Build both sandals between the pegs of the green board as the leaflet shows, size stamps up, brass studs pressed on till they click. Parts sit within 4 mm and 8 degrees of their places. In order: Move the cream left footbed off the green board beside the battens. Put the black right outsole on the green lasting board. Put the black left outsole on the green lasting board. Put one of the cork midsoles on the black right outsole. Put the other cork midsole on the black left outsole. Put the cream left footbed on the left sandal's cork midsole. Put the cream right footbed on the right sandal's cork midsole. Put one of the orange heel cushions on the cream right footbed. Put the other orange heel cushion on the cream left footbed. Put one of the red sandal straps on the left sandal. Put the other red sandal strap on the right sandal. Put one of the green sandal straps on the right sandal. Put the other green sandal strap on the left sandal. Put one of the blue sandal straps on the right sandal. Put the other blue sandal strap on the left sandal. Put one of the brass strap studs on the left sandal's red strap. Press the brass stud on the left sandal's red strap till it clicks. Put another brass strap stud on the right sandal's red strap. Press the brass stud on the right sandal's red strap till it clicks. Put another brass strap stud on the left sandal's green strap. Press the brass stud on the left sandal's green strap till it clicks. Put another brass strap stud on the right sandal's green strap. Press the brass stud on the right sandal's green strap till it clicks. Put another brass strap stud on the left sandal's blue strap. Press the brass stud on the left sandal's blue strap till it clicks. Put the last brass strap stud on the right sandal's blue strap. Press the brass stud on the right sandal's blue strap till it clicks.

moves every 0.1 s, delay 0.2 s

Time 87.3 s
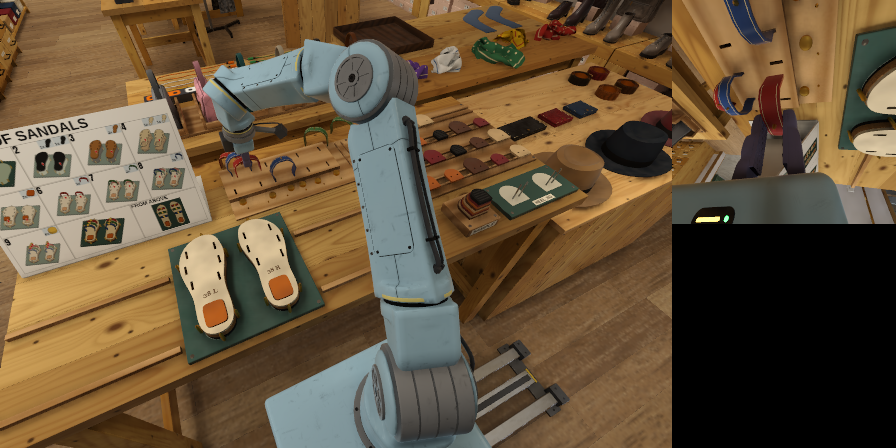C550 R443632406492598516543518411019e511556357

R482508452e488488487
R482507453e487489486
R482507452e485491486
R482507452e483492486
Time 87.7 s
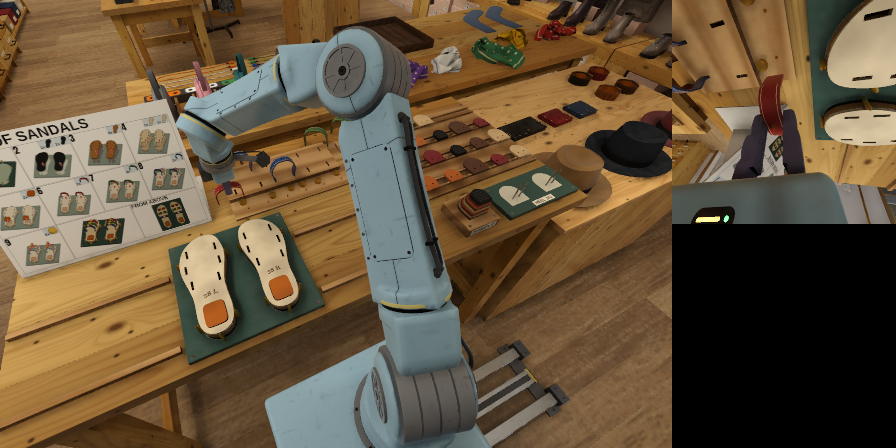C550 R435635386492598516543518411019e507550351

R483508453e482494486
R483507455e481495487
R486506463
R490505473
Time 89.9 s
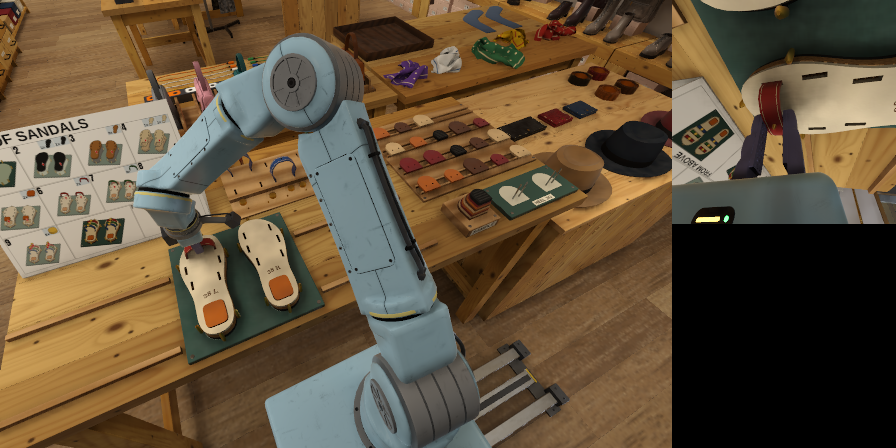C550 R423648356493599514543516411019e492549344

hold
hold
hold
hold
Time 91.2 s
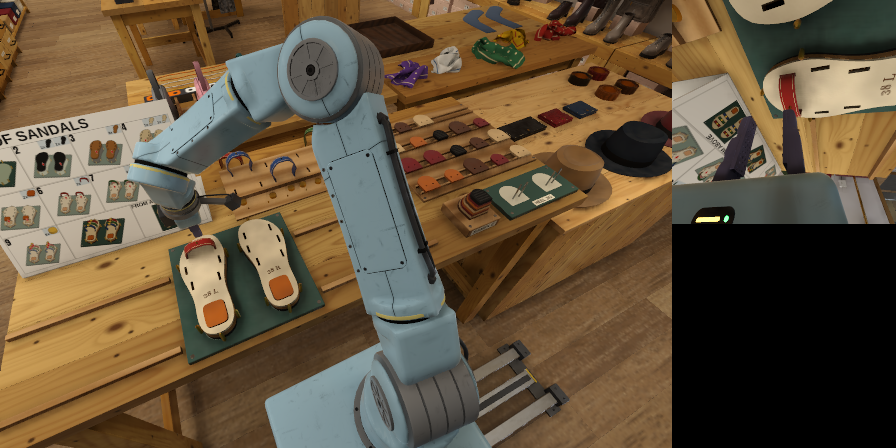C550 R425636361492599515540517410033e498544341

R511494552501507502500e510511515
R511494552502507502500e509511515
R511494552502507502500
R511495551501507502500
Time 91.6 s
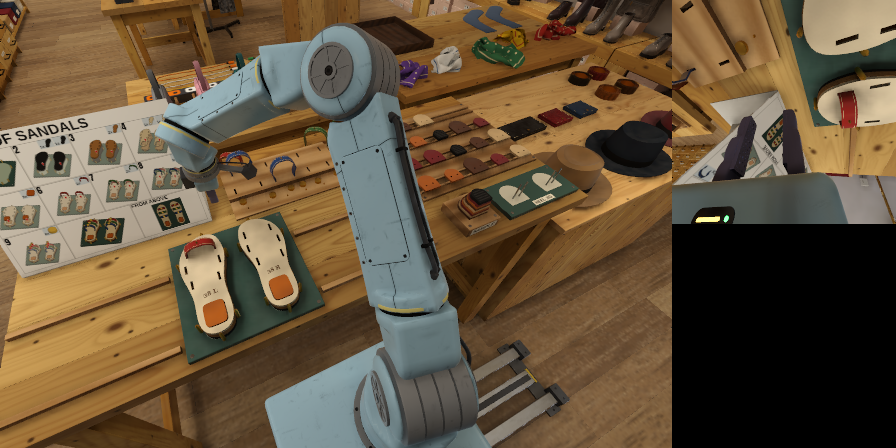C550 R430633383491598517530519406033e503548348

R511495552501507502500
R509494552502507502500
R505494552502507502500
R494495547501506502500
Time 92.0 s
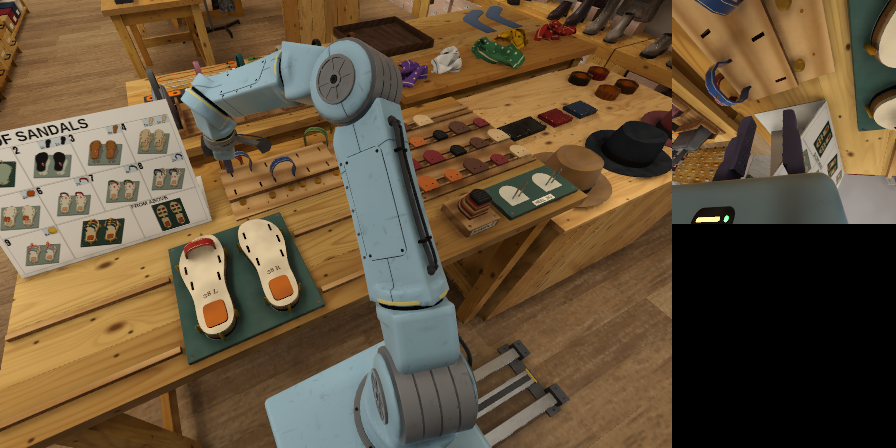C550 R435631406491598519519521404033e505554354

R485496541501506502500
R479499534501505502500
R477503528501503502500
R477506523501503501500
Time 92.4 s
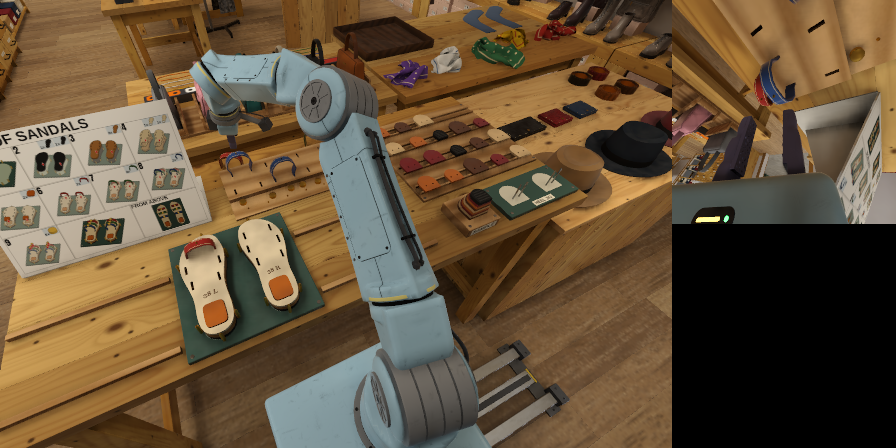C550 R432629426489597522509523403033e499565361

R480514518
R486527512501502500500
R493533507
R497531503
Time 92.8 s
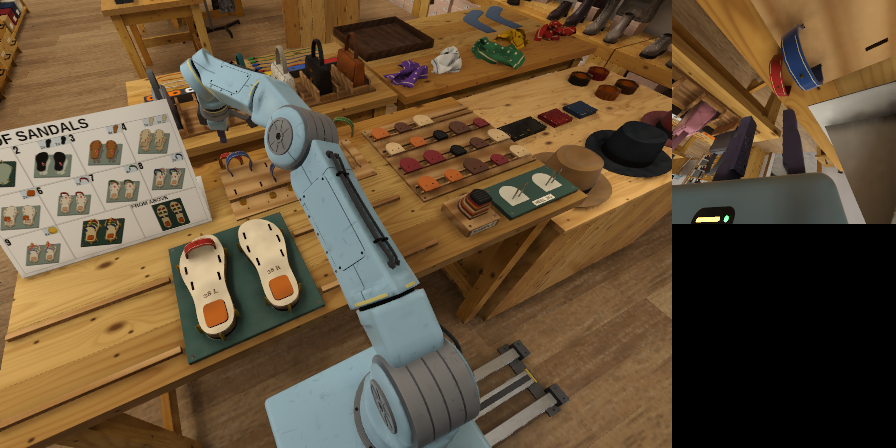C550 R423634435489597523505523403033e485582363

R499520501
R500508500
hold
hold
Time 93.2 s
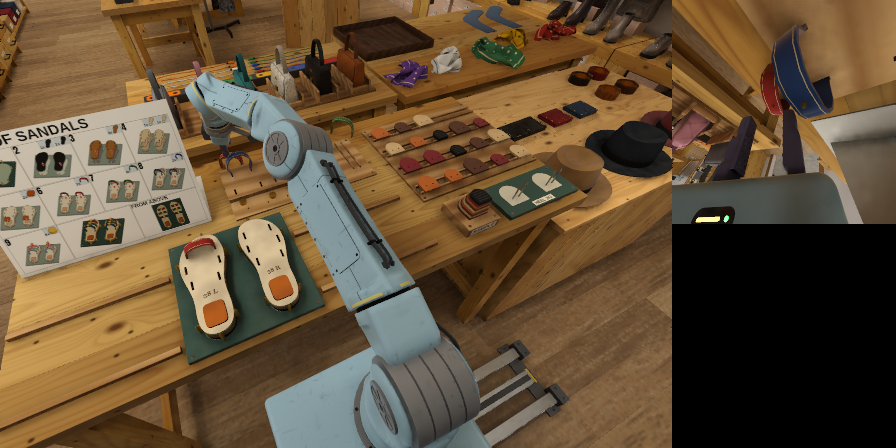C550 R422644437489597523504524403033e482589365

hold
hold
R500500500
R501500500
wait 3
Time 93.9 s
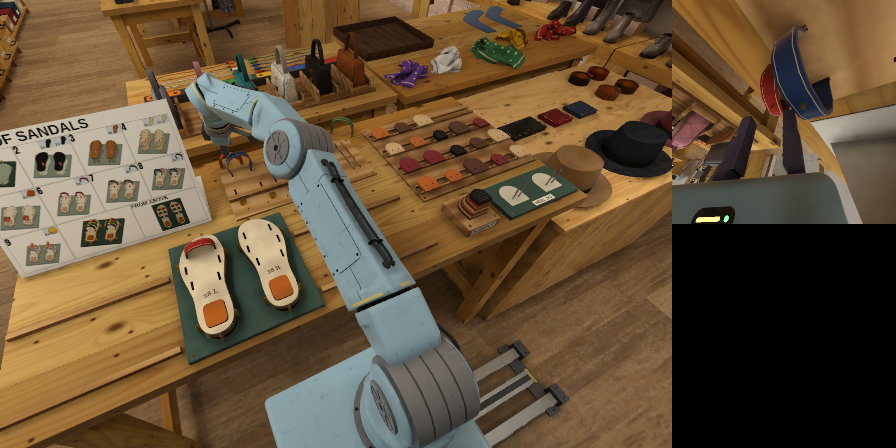C550 R422645437489597524504524403033e483589365

R499507502500501501500
R498514504
R497517505500501500500
R497515505
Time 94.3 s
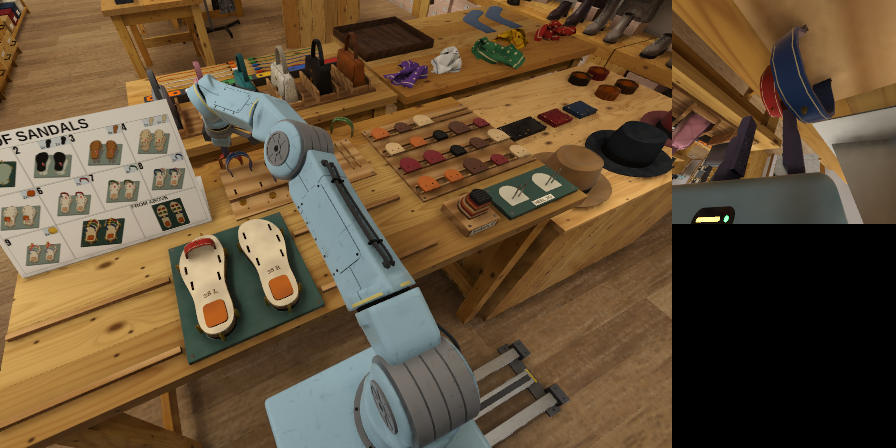C550 R421647437489597524503524403033e483589366

R499509504
R500504503
hold
R499501500
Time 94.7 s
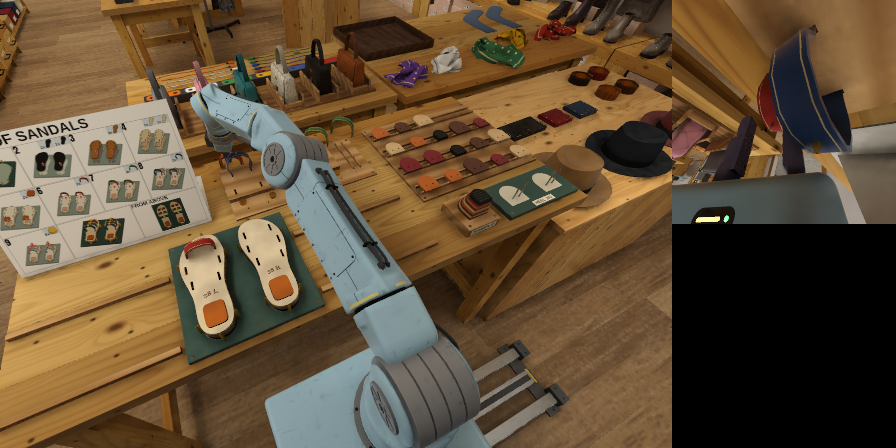C550 R421652439489597524503524403033e480595366

R500501500500500500467
hold
hold
hold
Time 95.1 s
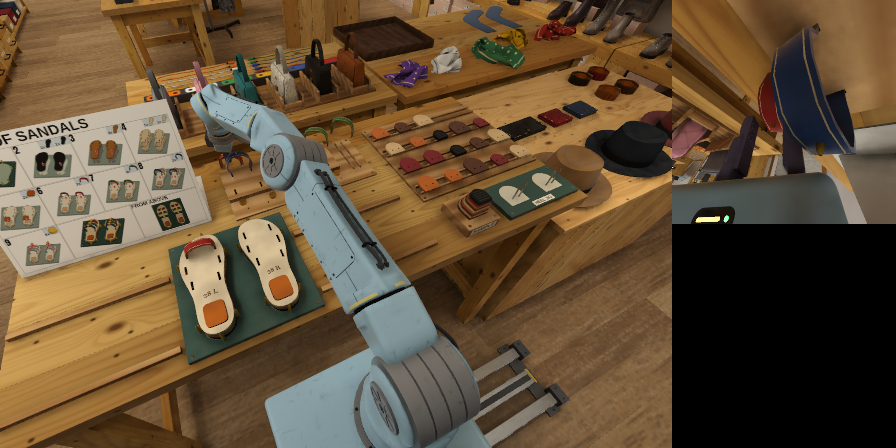C550 R421652439489597524503524403025e480596366

hold
hold
R500498500
R500486500
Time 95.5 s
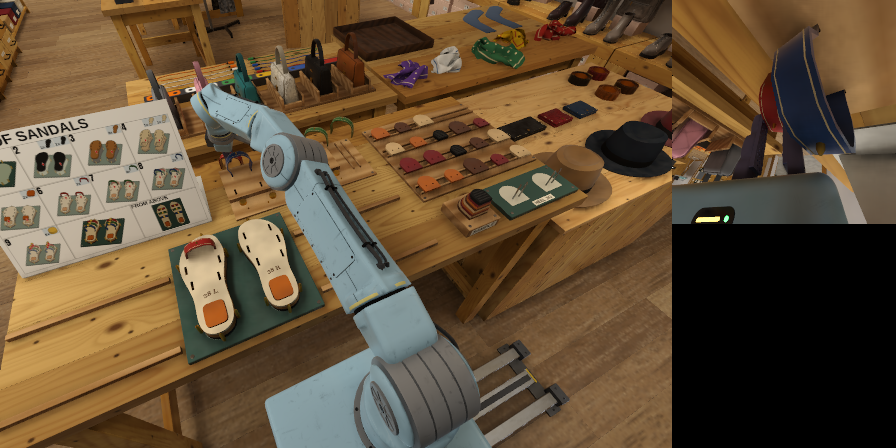C550 R421652439489596524503524403019e480596366

R500473500
R500463499
R501459499
R505458494500499500500
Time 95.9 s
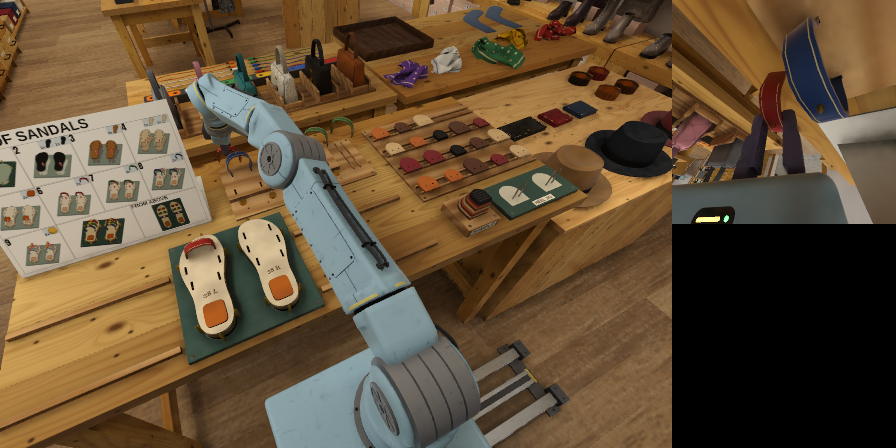C550 R421644439489596524503524403019e479594365

R508463489500497500500e518467498
R513477485500497500500
R515492484499497500500
R516497482499496500500
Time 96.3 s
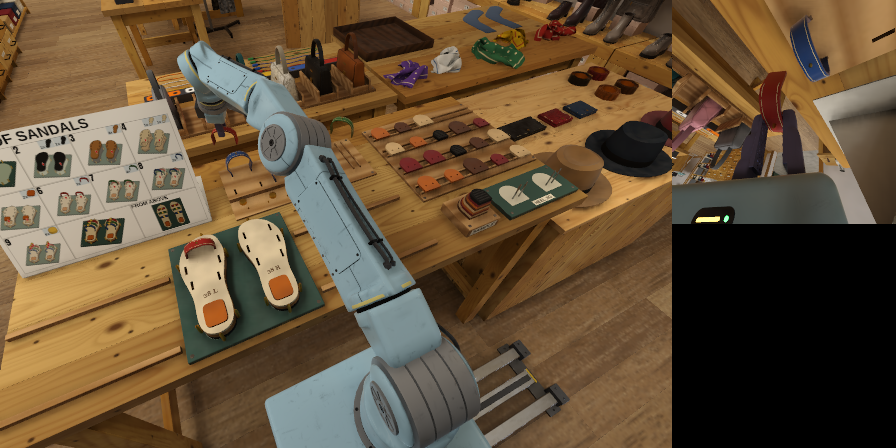C550 R423627436488596524505525403019e481584363

R516498481500496500500
R518501476500496500500
R520505471500495500500
R522508466499494500500e534473492
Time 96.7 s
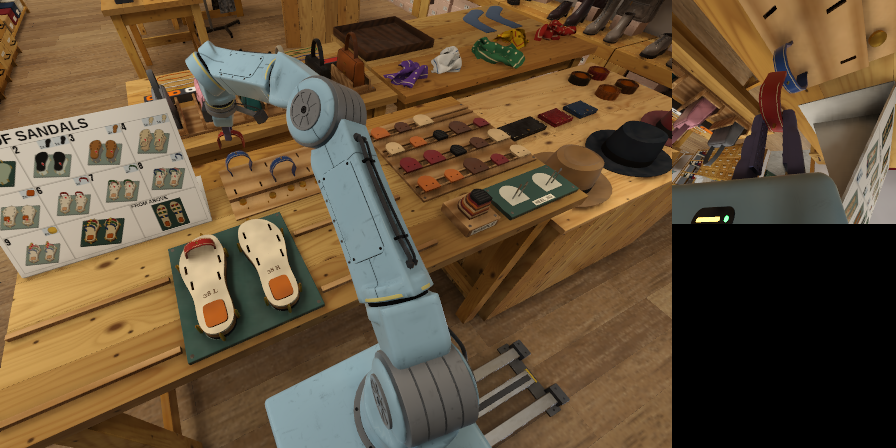C550 R430626428487596523511524404019e495569362

R522510460499493500500e533474490
R521512454500492500500e530474486
R518511451500492500500
R516512450499492499500
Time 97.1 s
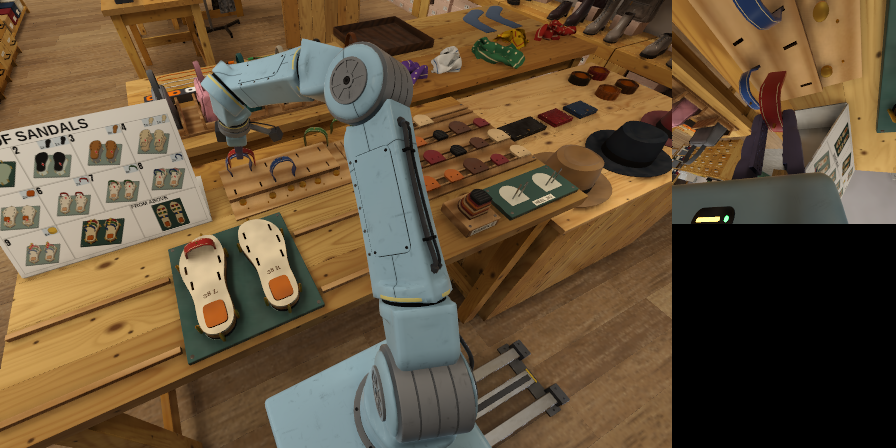C550 R440630412485596522520524405019e510557358

R515511451499492499500
R515512450500492500500
R514511450500492500500
R513510453499492500500e509485484
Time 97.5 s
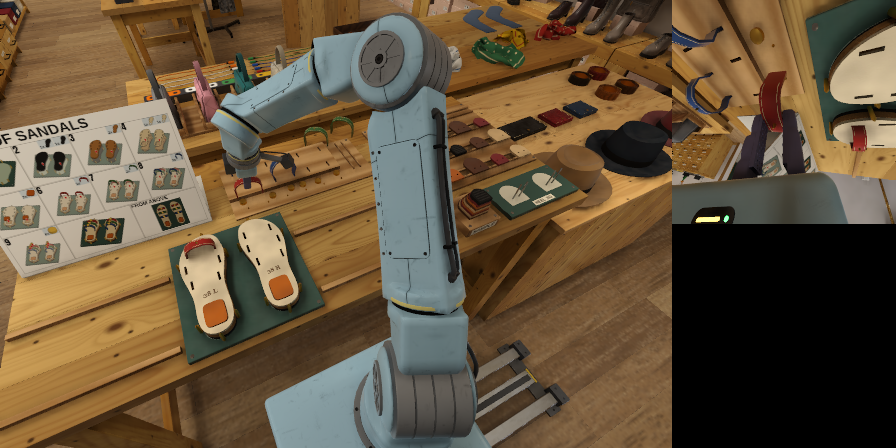C550 R447635390483597520531524408019e518546349

R511509462499494500500e507489488
R509507474500496500500
R504503487
R501500497
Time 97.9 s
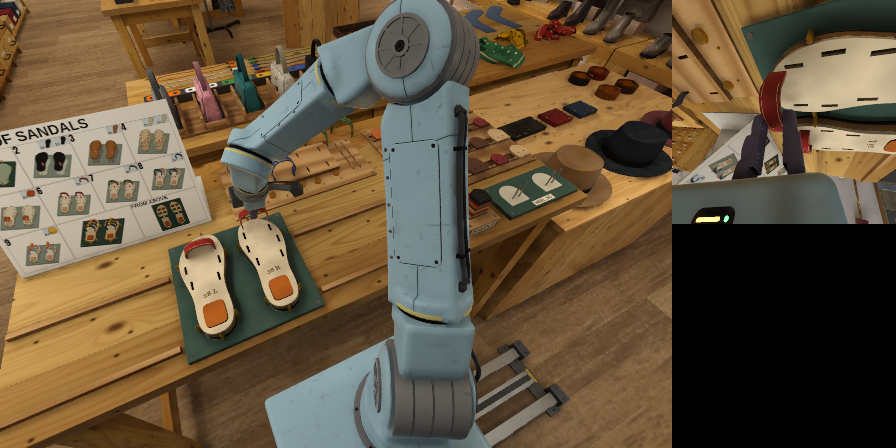C550 R452639371480596518541524412019e522539342

R500500500
hold
hold
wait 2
R500504500500499500500
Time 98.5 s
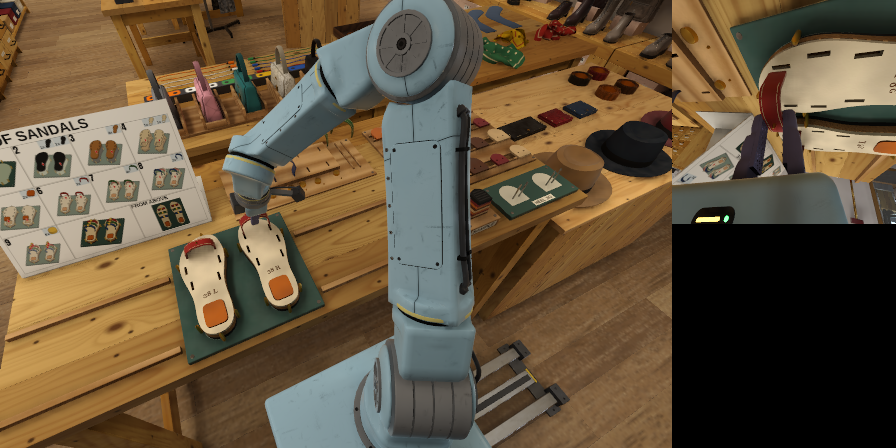C550 R453640369480596518541524412019e522538340

R500508500
R500510500
R500510500
R500511500
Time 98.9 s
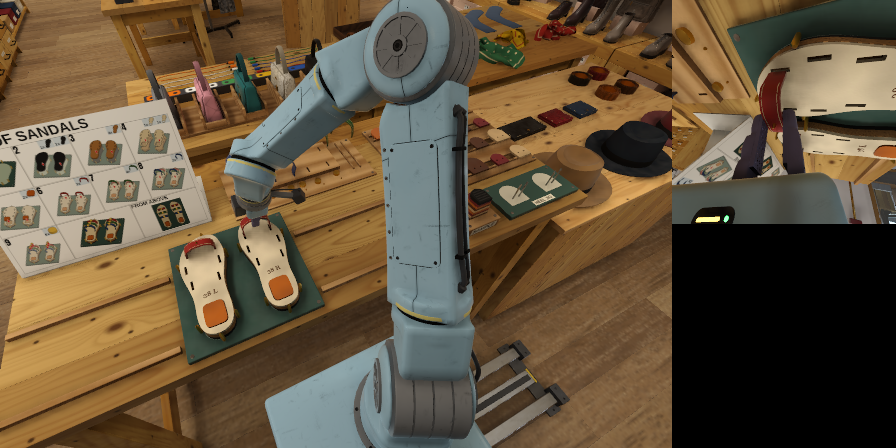C550 R453642369480597517542524413019e521539341

R500510500
R500508500
R500506500
hold
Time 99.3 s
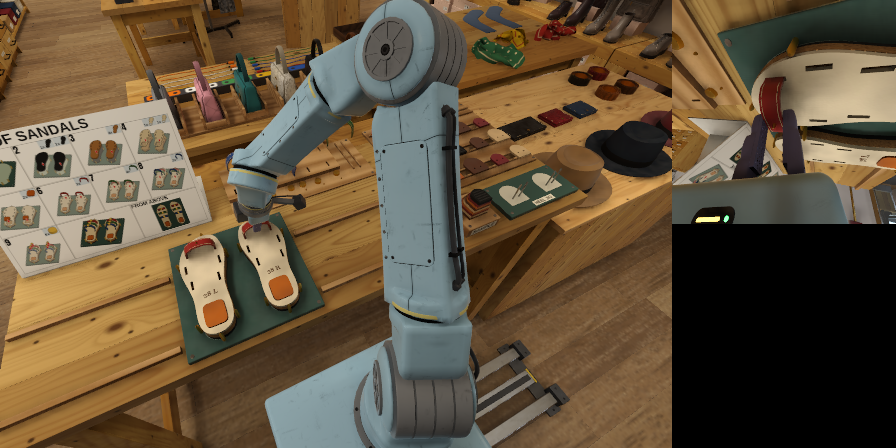C550 R453646369480597517542524413019e519540343

hold
R500501500500500500511
hold
hold
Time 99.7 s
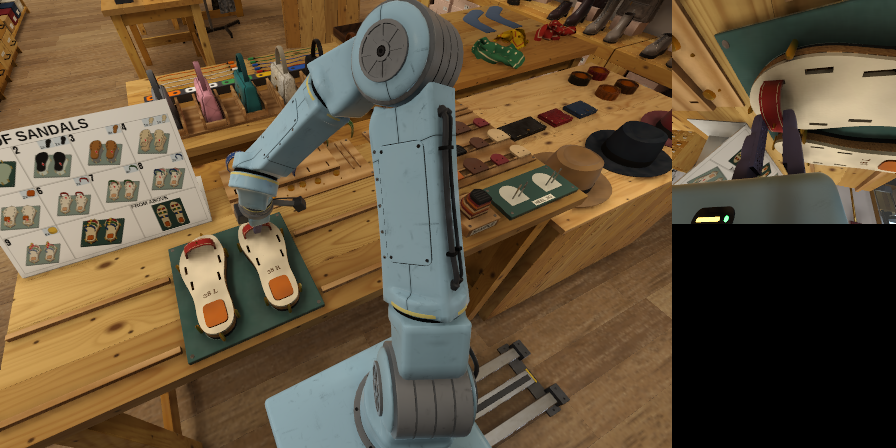C550 R453647369480596517542525413019e518541343

hold
hold
R500498499
R502495497
R504485496
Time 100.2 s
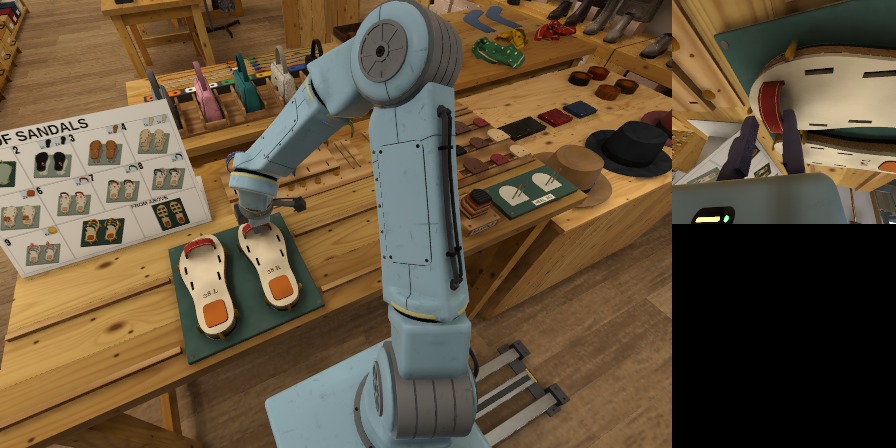C550 R453648369480596517542524413030e518541343

R506476497500500500506
R508477505500501500500
R509485517500503499500
R513494531500506498500
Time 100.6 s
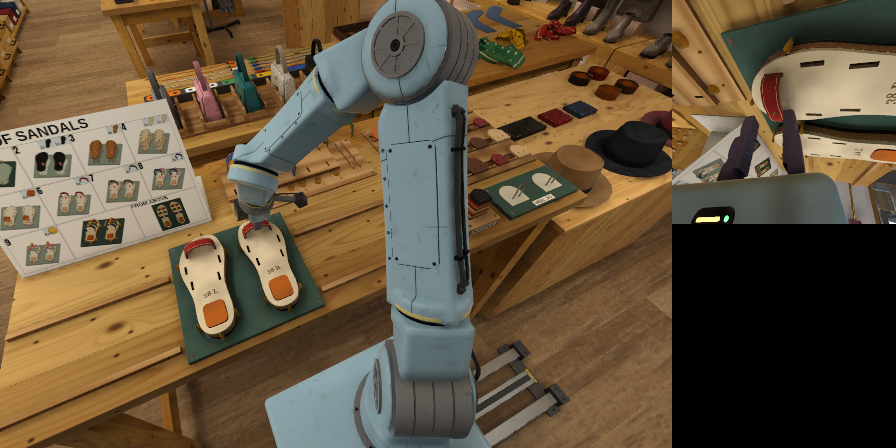C550 R454641368480596518542525413030e522537339

R517500541501508498500
R519503546501508497500e509514517
R520503547501508497500
R520503547501509497500
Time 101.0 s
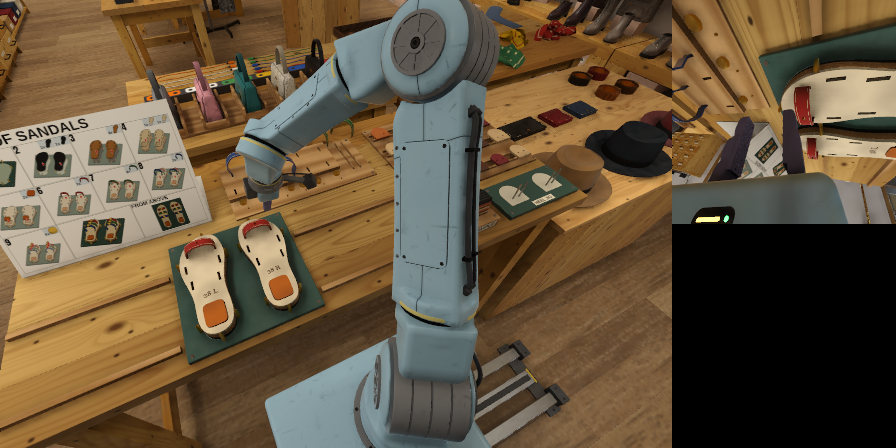C550 R460637380484597520535524410036e526538341

R519503546502509498500
R517503547502508498500
R516502547502508497500
R514503547502508497500
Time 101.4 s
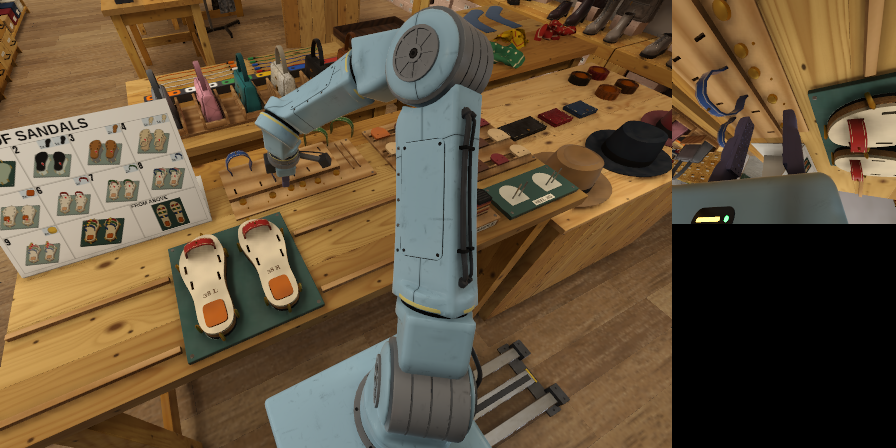C550 R469639401491597523524524406036e529545349

R513503547503508498500
R513502549503508498500
R511502548503509498500
R509503549503509498500e489528521
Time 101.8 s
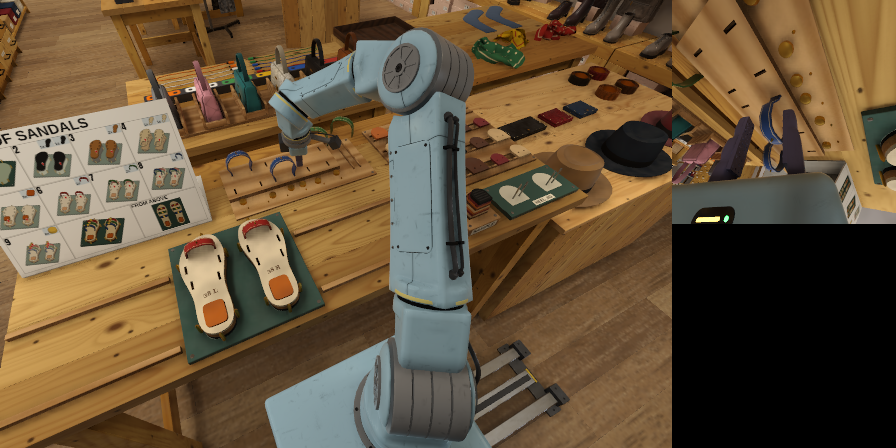C550 R476640422497596526513526404036e527553357

R507503549503508498500e486532521
R506503549503508498500e482535520
R504502545503507498500e479537518
R503501539503506498500
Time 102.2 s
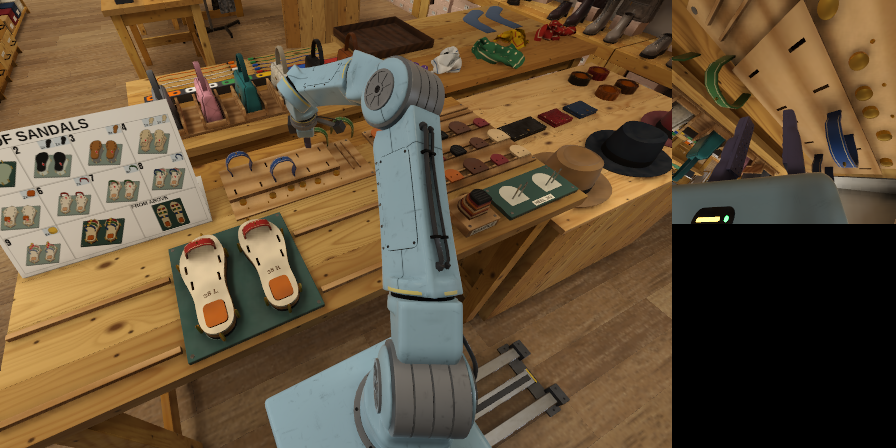C550 R480641444504595530502530405036e522566366

R502502529502505498500
R501500516
R500500505501501500500
hold
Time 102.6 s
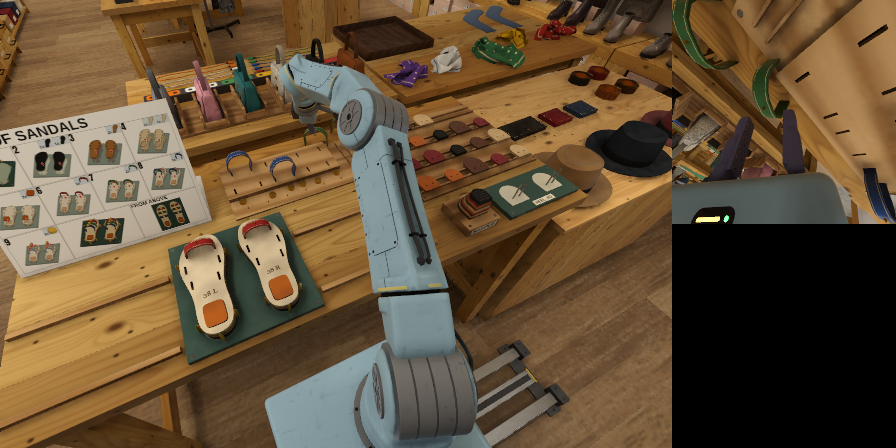C550 R482642461509594532493533406036e513581372

hold
hold
hold
R501506503501499499500
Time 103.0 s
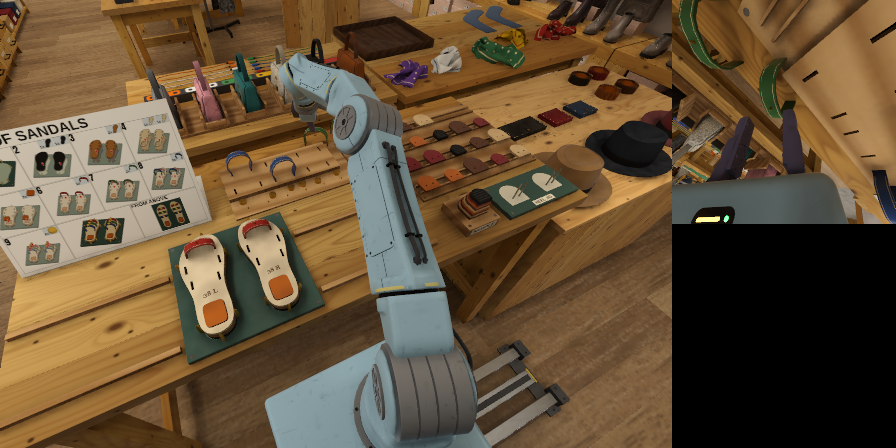C550 R482642462510594533492533406036e512583373

R501513505
R501516506500500499500
R502514506
R502509506
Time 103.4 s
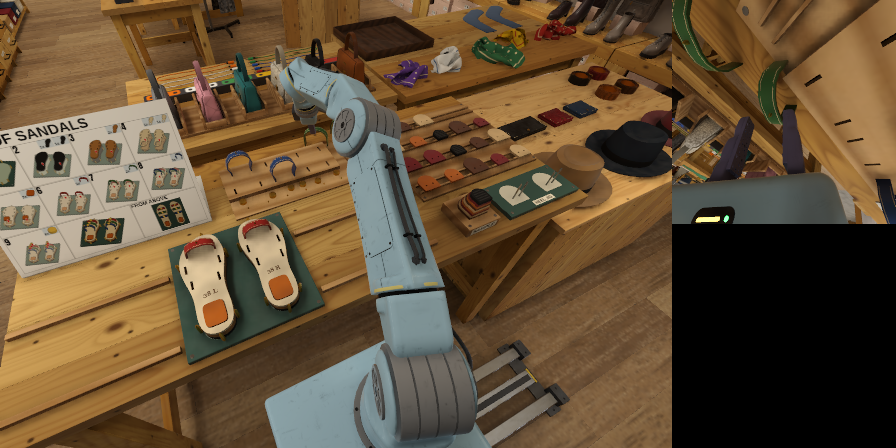C550 R482645463510594533494534406036e512584373

R501503505
R500500503
hold
hold
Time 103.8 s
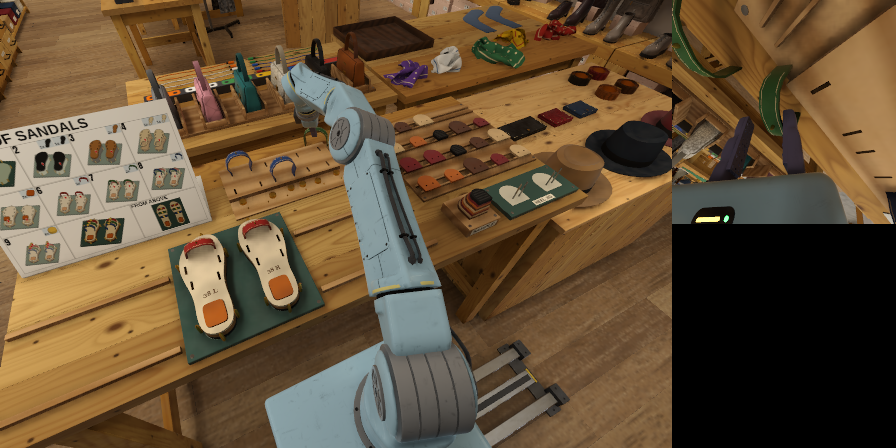C550 R483648466511594533494534406036e510590375

R500500500500500500464
hold
hold
hold
hold
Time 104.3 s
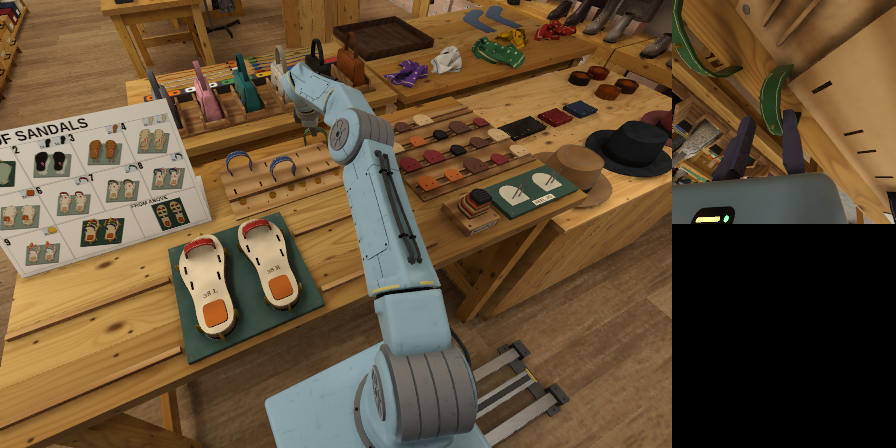C550 R483648466511594533493534406028e510590375

hold
R500498499
R500489494500499500500
R500480488500498500500
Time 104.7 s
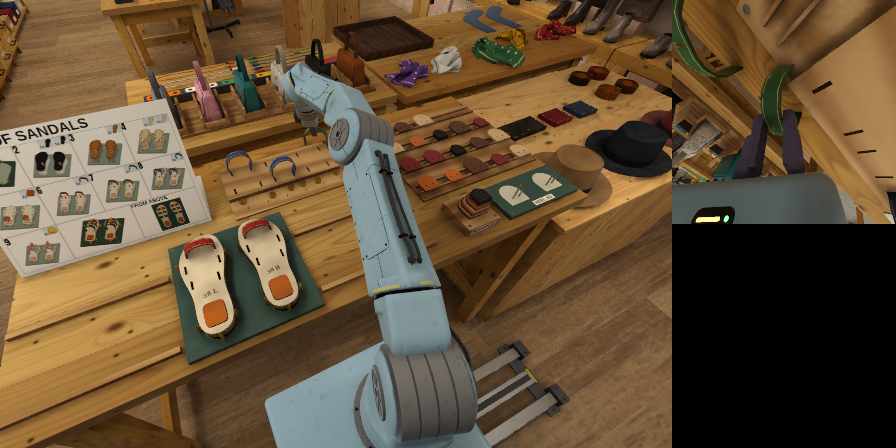C550 R483648466511594533494534406018e510590375

R501481479500497500500
R501489471499496501500
R500492465499495501500e524462485
R500492459499495501500
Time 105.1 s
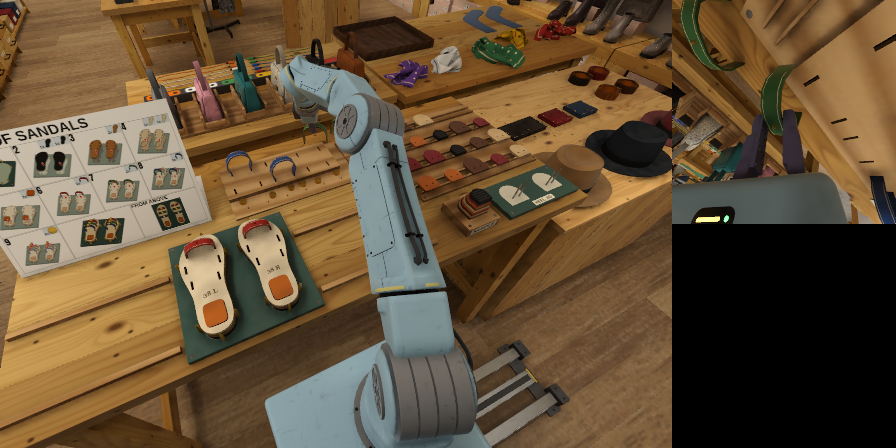C550 R483642461510594534496534406018e514580372

R501493454499494501500
R501493452499493501500
R501493450498493501500
R501492449498493501500
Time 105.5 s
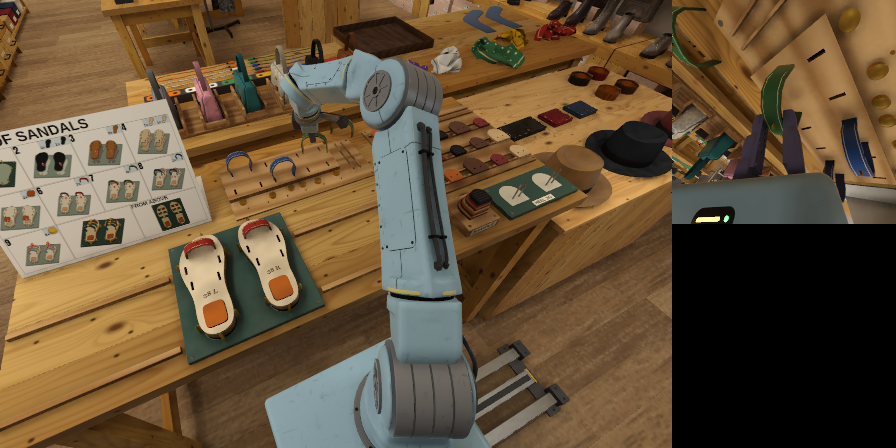C550 R483639443506594534503534406018e524562363

R500492450499493501500
R498493450499493501500e512473472
R495492450499493501500
R492492451499493501500
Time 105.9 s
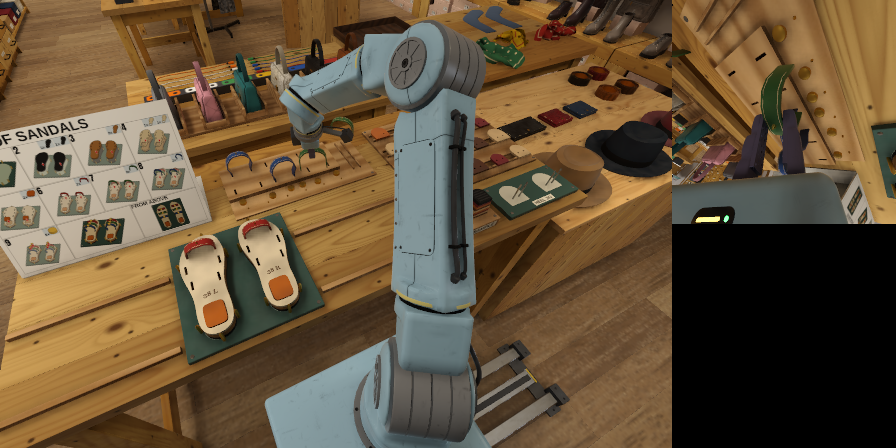C550 R483636421501594533513533406018e530547351

R487492452499492502500
R484493454499493502500
R481492454500493501500
R476492455500493501500
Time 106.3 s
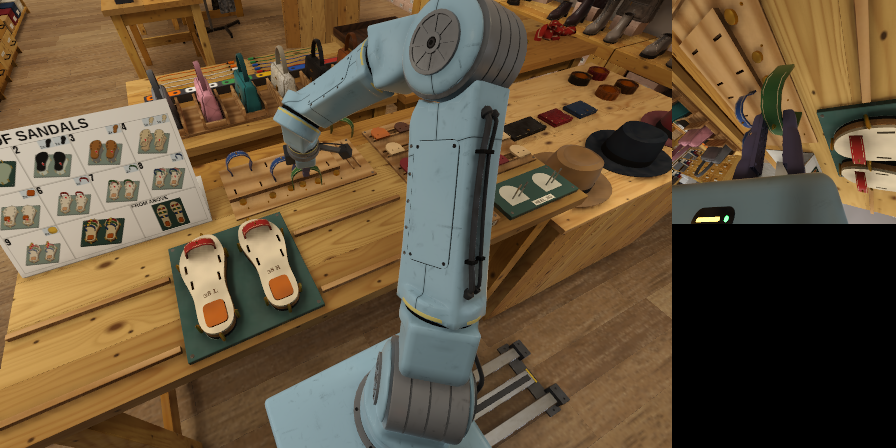C550 R480632399495595532523532408018e532537338

R474493457500493501500
R473493458500493501500e490490481
R472495458500493501500e490492484
R476504464500494501500
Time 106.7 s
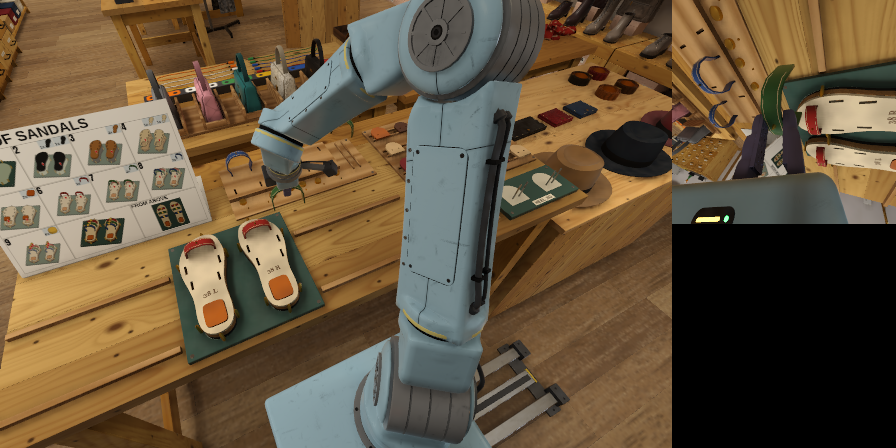C550 R470629379490594532532533411018e527529327

R479515470500495501500
R487522481500497501500
R495523491
R499515497
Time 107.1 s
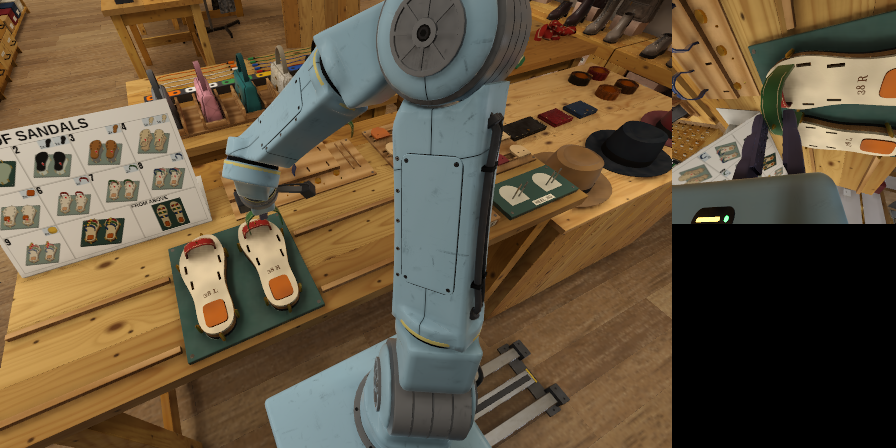C550 R459630363486594531540534415018e521527323

hold
hold
hold
hold
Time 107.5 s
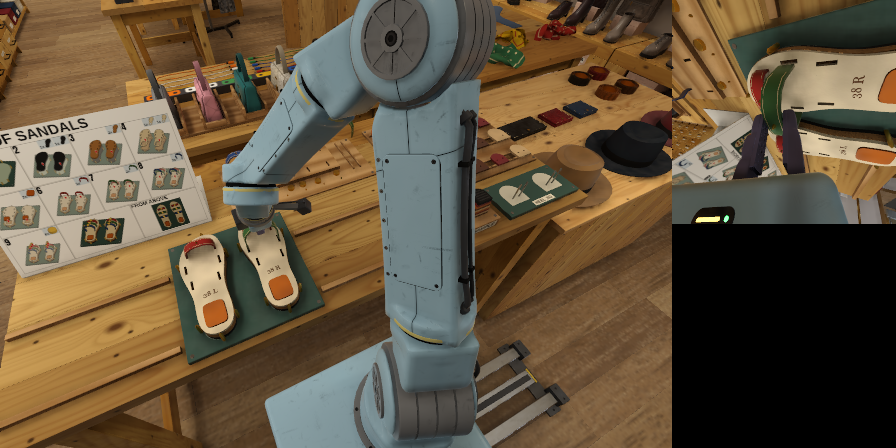C550 R458637361485594531540534415018e517529325

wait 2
R500503501
R500506501501499501500
R500509500
R500510500
R500511500
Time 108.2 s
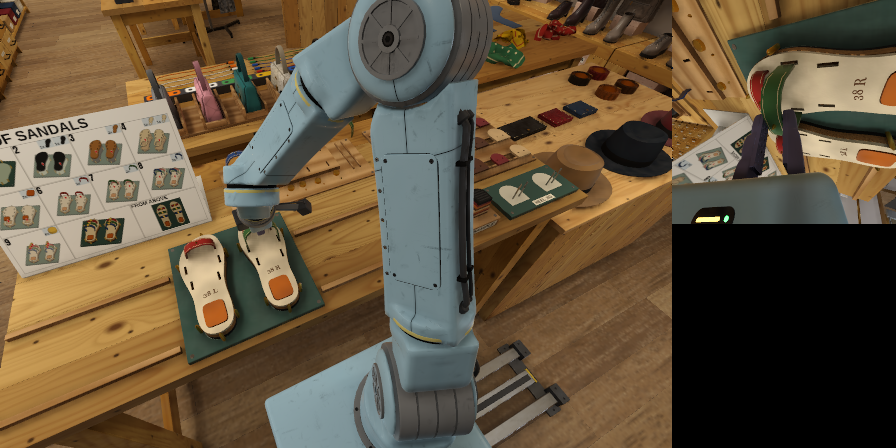C550 R458638361485594532540535416018e516529326

R500511500
R500508500
R500506500
hold
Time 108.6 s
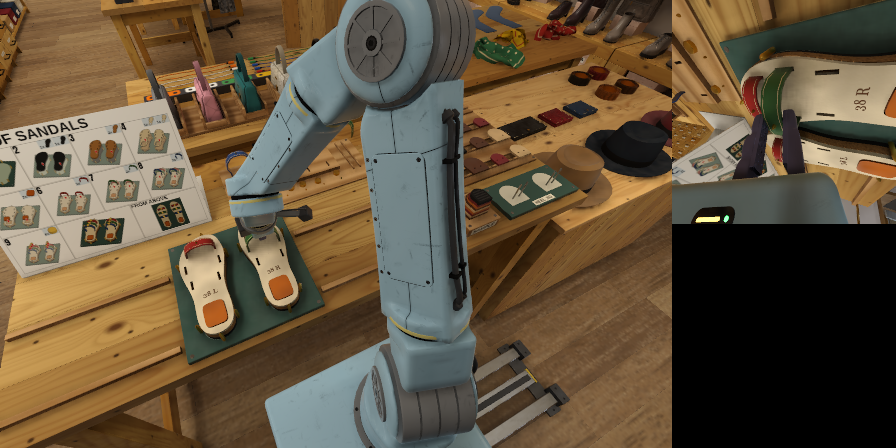C550 R458643361484593532541535416018e513531328

hold
hold
R500501500500500499512
hold
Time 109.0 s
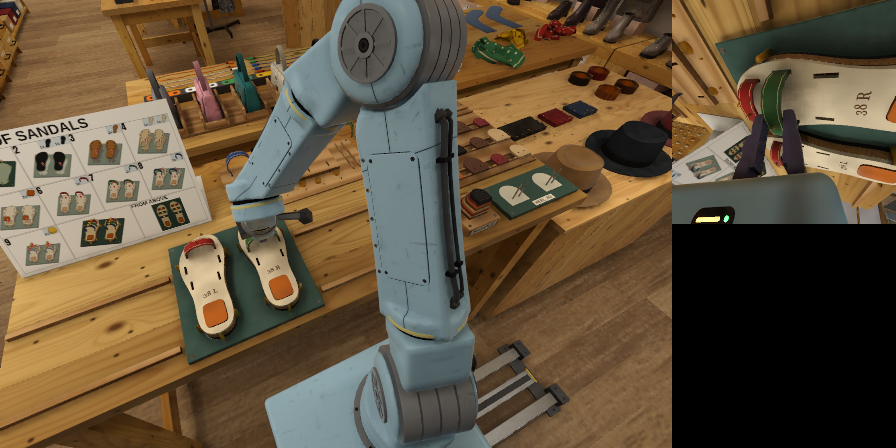C550 R458644361484593532540536416018e512531329

R500500501
hold
R501499499
R501499498
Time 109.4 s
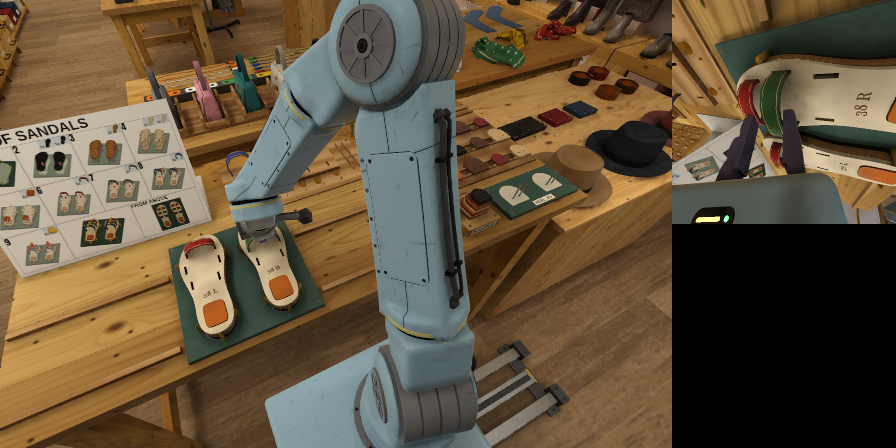C550 R458644361485594532541535416030e512532329

R502491495
R504479492
R506475497500501501506
R507482511500502502500
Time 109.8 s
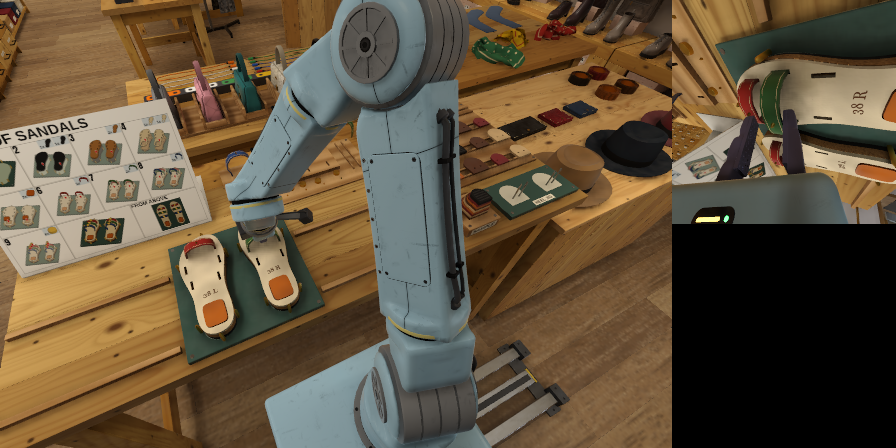C550 R458643360485594532541535416030e513530327

R510491527500504502500
R515498540500506503500
R518503547500507504500e517511524
R519505550501507504500e517514526
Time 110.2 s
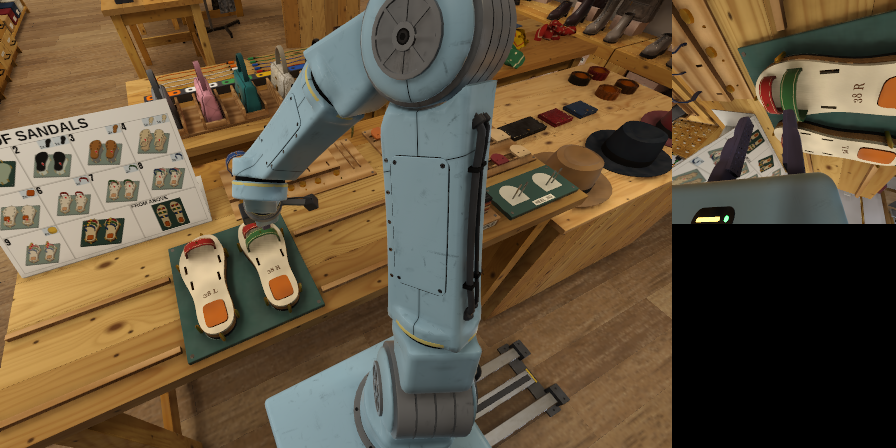C550 R461635363484593533538536415036e520527323

R519504550501507504500
R518503549500507504500
R518503549500507504500
R519504549501507504500
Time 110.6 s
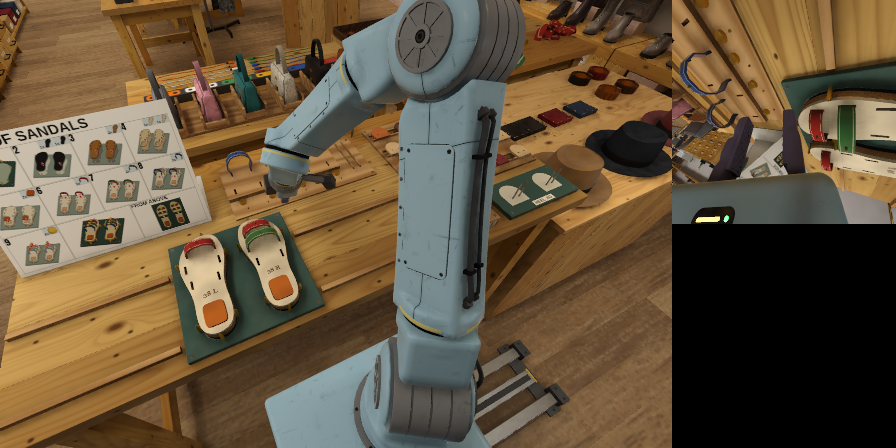C550 R470636386482592535526539411036e527533334

R519504549501507504500
R519503549500507504500
R519503549500507504500
R519503549501507504500
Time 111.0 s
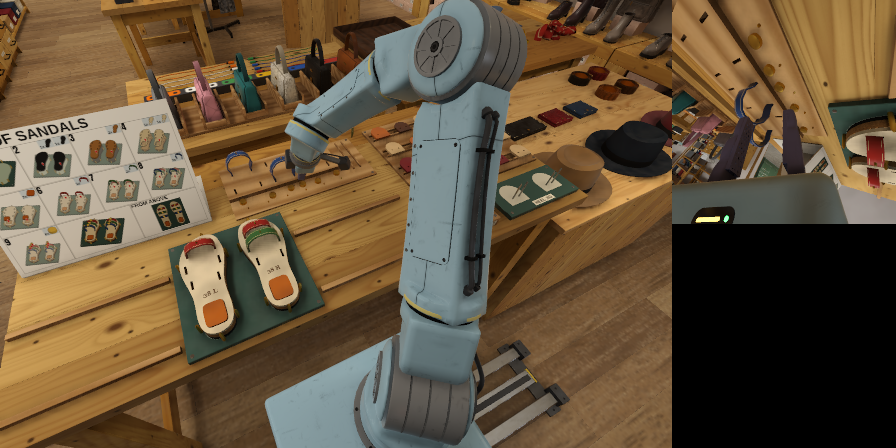C550 R478638407480591537514540409036e535541344

R518504549501507504500
R518504549500507505500
R518504548500507505500
R518503549500507504500e510533522
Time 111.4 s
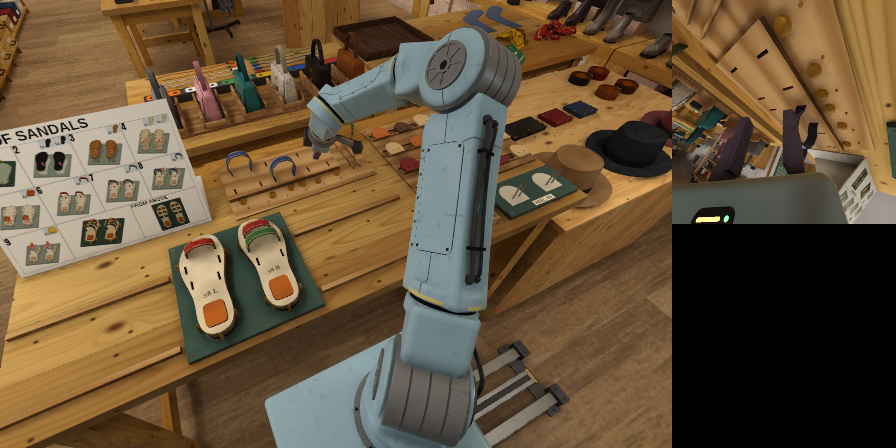C550 R487639429479590539501540409036e542553355

R518503548500507504500e507535522
R519504549501507504500
R518504547501507504500
R516503544500506504500
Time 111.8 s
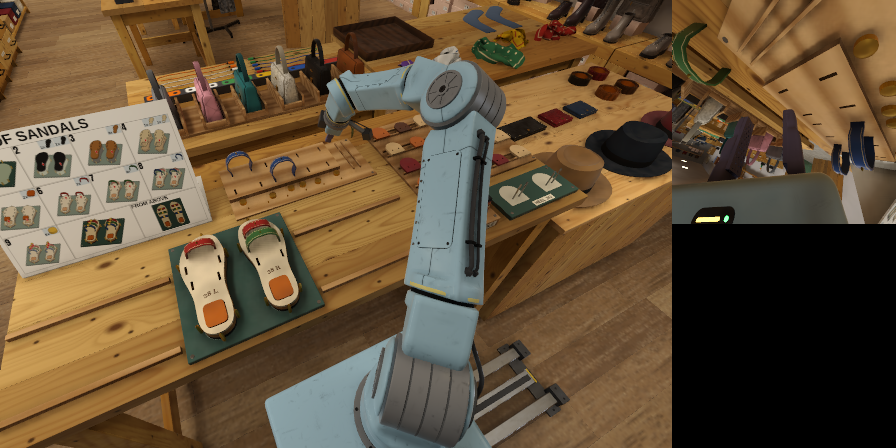C550 R494641451477588541489539409036e546568365

R515502541500505504500
R512502534500505503500
R509502525501504502500
R504501513
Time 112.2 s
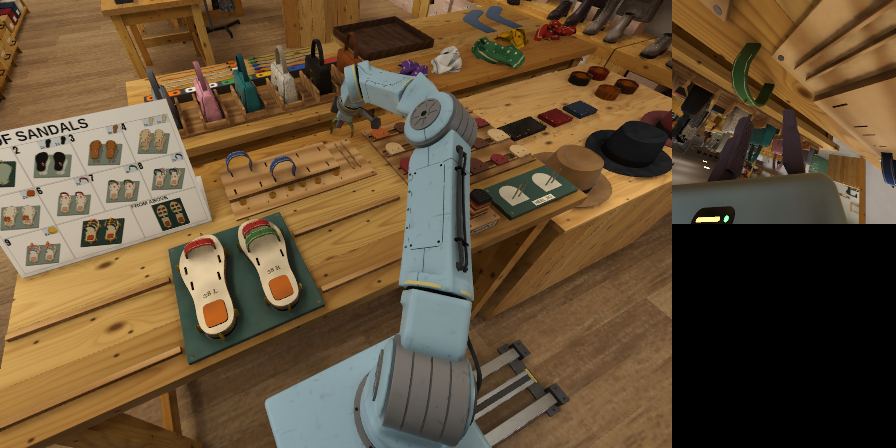C550 R502642470475587543478538410036e543584373

hold
hold
hold
hold
